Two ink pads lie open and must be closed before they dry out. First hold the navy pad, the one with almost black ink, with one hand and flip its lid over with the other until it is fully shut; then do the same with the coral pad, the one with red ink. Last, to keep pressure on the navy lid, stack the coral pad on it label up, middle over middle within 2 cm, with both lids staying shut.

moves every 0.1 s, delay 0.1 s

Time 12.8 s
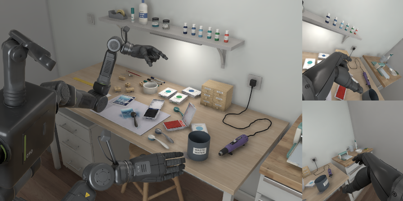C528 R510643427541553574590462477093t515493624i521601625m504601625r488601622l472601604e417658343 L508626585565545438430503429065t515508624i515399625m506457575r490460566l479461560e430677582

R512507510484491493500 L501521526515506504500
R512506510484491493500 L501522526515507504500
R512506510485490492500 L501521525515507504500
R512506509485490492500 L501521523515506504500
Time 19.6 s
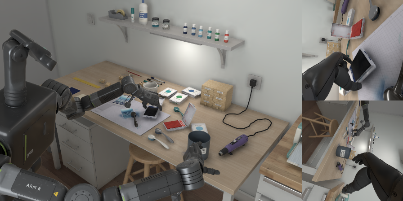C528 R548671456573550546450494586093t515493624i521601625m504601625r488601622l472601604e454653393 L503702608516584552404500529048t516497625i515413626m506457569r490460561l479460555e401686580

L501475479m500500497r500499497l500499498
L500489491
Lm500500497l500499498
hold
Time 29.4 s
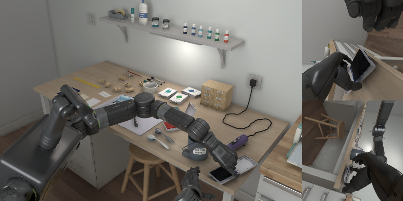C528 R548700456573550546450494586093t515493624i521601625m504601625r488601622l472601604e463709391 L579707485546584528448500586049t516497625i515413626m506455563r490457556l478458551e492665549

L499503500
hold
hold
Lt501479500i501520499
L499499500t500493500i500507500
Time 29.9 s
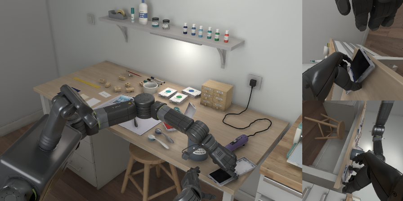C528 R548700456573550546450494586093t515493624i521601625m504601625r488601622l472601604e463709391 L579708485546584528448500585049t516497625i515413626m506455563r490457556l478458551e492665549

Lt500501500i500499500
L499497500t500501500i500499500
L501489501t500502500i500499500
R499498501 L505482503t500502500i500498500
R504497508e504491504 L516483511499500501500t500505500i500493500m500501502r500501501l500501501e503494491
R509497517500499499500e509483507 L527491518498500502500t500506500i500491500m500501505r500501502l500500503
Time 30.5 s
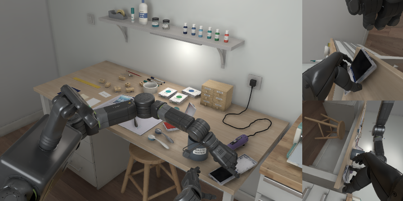C528 R548700457573550546450494586093t515493624i521601625m504601625r488601622l472601604e463709391 L580705486546584528448500585053t515501624i515410626m506455563r490457556l478458551e492664549

R515496526500498499500e513475512 L533497523498500502500t500504500i500493500m500500506r500502506l500501504
R519498531501498499500e515471518 L533500522499500502500m500500506r500501504l501503504
R520499530e514469521 L530498520499500502500m500500506r501503504l501502504
R517503524500499499500e511472521 L525497517499500501500m500501505r500502504l501501504
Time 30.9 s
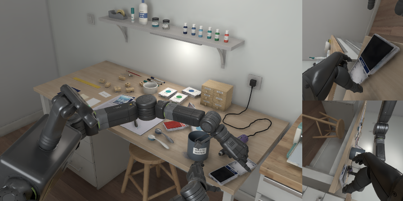C528 R555700467572549548448494585093t515493624i521601625m504601625r488601622l472601604e468700396 L593703494543586526448500585063t515506624i515400625m506456569r490459561l478460555e494665543

R513506515e507480519 L518498514499500501500r500501503
R509507508e504487516 L512499510
Re501493510 L506498505r500499501
R499500500 Lr500499501
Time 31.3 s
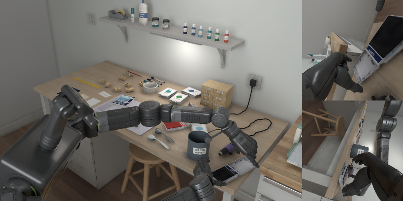C528 R562702474572549549447494585093t515493624i521601625m504601625r488601622l472601604e471691403 L602703500541588525448500585063t515506624i515400626m506457574r490461564l479461559e498666532

Lr500499501
Lr500500501
Lr500500501
hold
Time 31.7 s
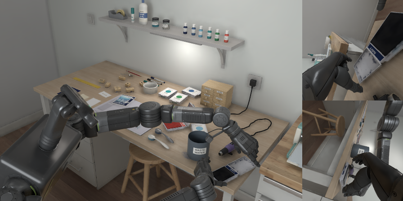C528 R562703474572549549447494585093t515493624i521601625m504601625r488601622l472601604e471691404 L603703501541588525448500585063t515506624i515400626m506457574r490460565l479461559e498666531

L496497499
hold
hold
hold
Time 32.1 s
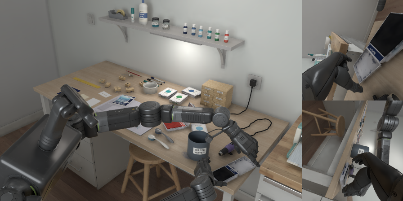C528 R562703474572549549447494585093t515493624i521601625m504601625r488601622l472601604e471691404 L603703501541588525448500585063t515506624i515400626m506457574r490460566l479461559e498666532

R504503504 L499501501501500499500
R509507508e503482521 L501504502
R506510507e502485517 L501508502501500499500
R501510500e500495507 L499509500
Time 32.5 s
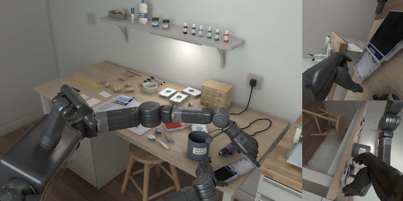C528 R564705476572549549447494585093t515493624i521601625m504601625r488601622l472601604e472688408 L603704501542587526448500585063t515506624i515400626m506457574r490460566l479461559e498666532

R498507499e498499503 L497506499
R497504499e499500503 L497504500
R497501499e500499503
R497500499e499498503
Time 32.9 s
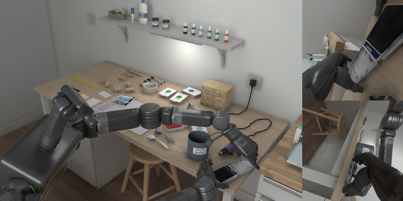C528 R565708477573549548447494585093t515493624i521601625m504601625r488601622l472601604e472687408 L604708501542587526448500585063t515506624i515400626m506457574r490460566l479461559e498668532

Re500498504
hold
hold
R497496499t502500501 L498498499t500497500i500501500
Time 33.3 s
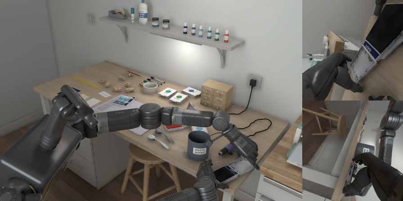C528 R565709477573549549447494585093t514493624i521601625m504601625r488601622l472601604e472687408 L604708502542587526448500585063t515506624i515400626m506457574r490460566l479461559e498668532

R497495499 Lt500492500i500506500
Lt500488500i500510500
Lt500489500i500510500
Lt500496500i500509500
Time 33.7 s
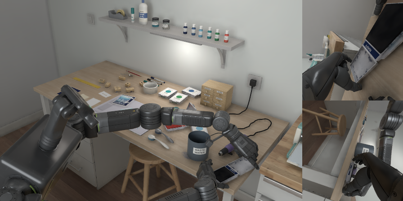C528 R565708477572549548447494585093t515493625i521601625m504601625r488601622l472601604e472687408 L604708501542587526448500585051t515498625i515407626m506457574r490460566l479461559e498668532

Li500499500
Lt500494500i500504500m500500499r500500499
Rt499500500 Lt500486500i501510500m500500497r500500497l501500498
R497498499 Lt500483499i501515500
R496497499 Lm500500497r500500497l501500497
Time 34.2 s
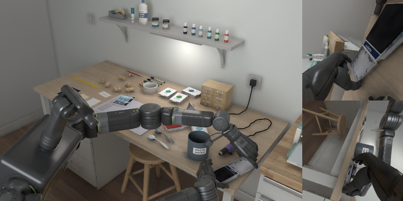C528 R565708477572549549447494585093t515493625i521601625m504601625r488601622l472601604e472687408 L604708501542587526448500585045t515494625i515411626m506456573r490460565l479461559e498668532

Lt501483499i501516499m500500497r500500497
Lt501484499m500500497r500500497l501500497
Lm500500497r500500497
Lm500500497r500500497l500500498
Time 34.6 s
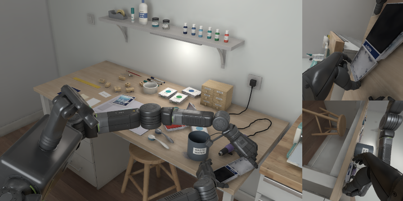C528 R565707477572549549447494585093t515493625i521601625m504601625r488601622l472601604e472687407 L604708501542587526448500585044t515493624i515411625m506456569r490460561l479461555e498668532

Rt501498499i500496501m500507499r499507498l499503499
Rt501501500i501493502l498502499 Lm500500497r500499498l500499498
Rt501503501i502493502m500507499r499507498l497502499
Rt501507500i501493501m500507498r499507498l498502499
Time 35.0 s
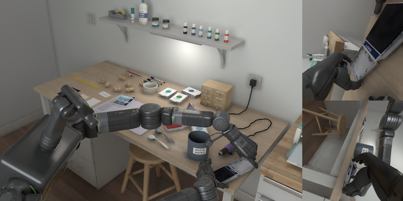C528 R565707477572549549447494585094t515493624i521597626m504606625r487607620l471602604e472687407 L604708501542587526448500585044t515493624i515411625m506456565r491460558l479461553e498668532

Rt501504500i500493501m500507498r499507498l499502499 Lm500499499r499499499l500499499
Rt500503500i500493501m500506499r500507497l499502499
Rt501509500i500493500m500504499r500507497l499502499
Ri500493500m500503499r500507497l499502499 Lm500499499r500499499l500499499
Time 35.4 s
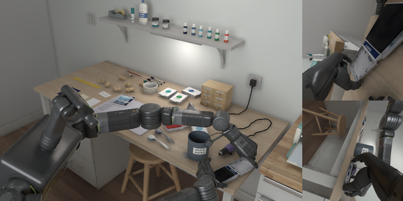C528 R564707477572549549447494585088t516498625i522589628m504614623r486615618l469604603e472687407 L604708501542587526448500585044t515493624i515411625m506456563r490459557l479459552e498668532

Rt502510500i500493500m500503500l500502499
Rt502513500r499504498l500502499
Rt503517500m500502500l500502499
Ri499492500m500502500r500502499l499502499
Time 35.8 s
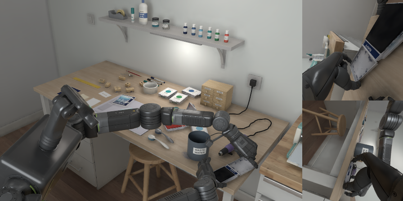C528 R565707477572549549447494585086t517502625i523588628m504618622r486622614l468606601e472687407 L604708501542587526448500585045t515493624i515411625m506455562r490458556l478458551e498668532

Rt502514500i499490501m500503500r500502500l499502499
Rl499502499 L497493499
L496484499
L493473497500501499500
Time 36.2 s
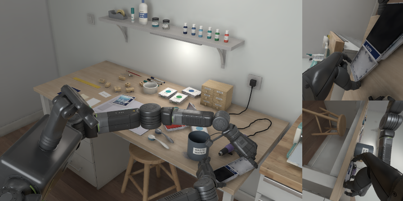C528 R565707477572549549447494585086t518505625i523591628m504622622r485626614l467608600e472687407 L604707501542587526448500585045t515493624i515412625m506455562r490458556l478458551e498667532

L489466494
L484465490
R498499499 L479467487
L475471485e493484514
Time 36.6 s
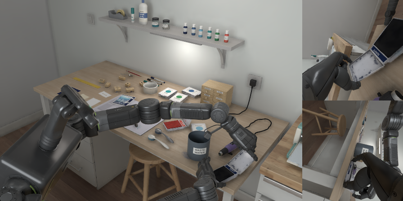C528 R564707477572549549447494585086t518505625i523591628m504622622r485626614l467608600e472687407 L600694499543586526448500586045t514493624i515412625m506455562r490458556l478458551e496661537

L471476482500500500500
L470482481
L472489483
L477494486
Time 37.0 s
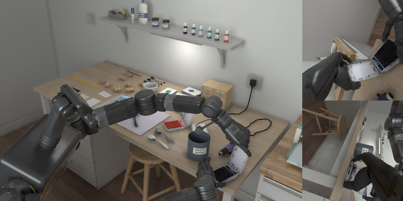C528 R564707477572549549447494585086t518505625i523591628m504622622r485626614l467608600e472687408 L590685493544586527448500585045t514493624i514411625m506455562r490458556l478458551e493656543

L482497489
L488498493
hold
hold
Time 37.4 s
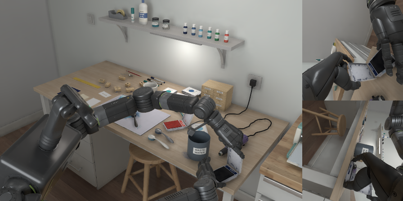C528 R565707477572549549447494585086t518505625i523591628m504622622r485626614l467608600e472687408 L582684488544586527448500585045t514493624i514411625m506455562r490458556l478458551e492655546

hold
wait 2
L499498498
Lt503484499r500499500
hold
